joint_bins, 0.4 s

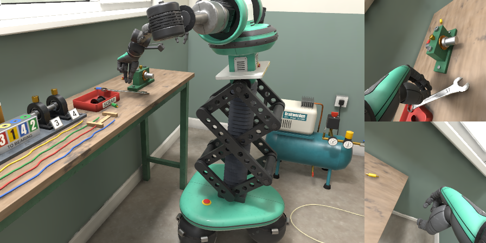R joints 129 103 -117 138 -122 70 -130, 418 -349 966, 6 -1 -100, 98 -17 6, 17, tips 15 24 125, 15 69 125, 6 44 75, -10 40 66, -21 39 60. L joints 111 80 -120 133 -126 42 -156, 439 215 873, 15 13 -98, -77 64 -3, 0, tips 15 -43 124, 24 -51 125, 6 -51 125, -10 -41 60, -21 -40 55. Torso joints 231. Base. Camera -233 1300 1227, 33 -85 -40, -93 -36 1

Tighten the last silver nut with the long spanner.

128 128 128 128 128 128 128 44 128 128 128 128 128 128 128 128 128 128 128 128 128 128 128 127 127 126 123 136 125 114 1 128 128 128 128 128 128 128 128 128 128 128 128 128 128 128 128 128 128 128
